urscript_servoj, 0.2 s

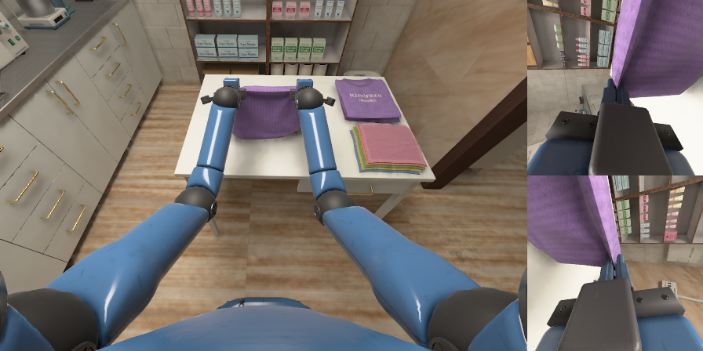R joints -8 42 72 -11 -50 -79, 851 -141 1058, 90 -2 -44, 44 -1 90, 8. L joints -11 44 68 -11 -48 -79, 857 104 1058, 90 -2 -44, -44 1 -90, 6. Torso joints 647. Base. Head 0 55. Camera 103 0 1562, 57 0 -82, 0 -100 0
servoj([-0.1388, 0.7283, 1.2488, -0.1915, -0.8706, -1.3779]) # right
rq_move(234) # right
servoj([-0.1835, 0.7616, 1.1876, -0.1899, -0.8460, -1.3767]) # left
rq_move(238) # left
set_torso([0.647])
set_base([0.000, 0.000, 0.0000])
set_head([-0.0024, 0.9595])

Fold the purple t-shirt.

servoj([-0.1458, 0.6494, 1.3334, -0.1955, -0.8910, -1.3731]) # right
rq_move(244) # right
servoj([-0.1906, 0.6788, 1.2783, -0.1943, -0.8640, -1.3717]) # left
rq_move(242) # left
set_base([0.000, 0.000, -0.0002])
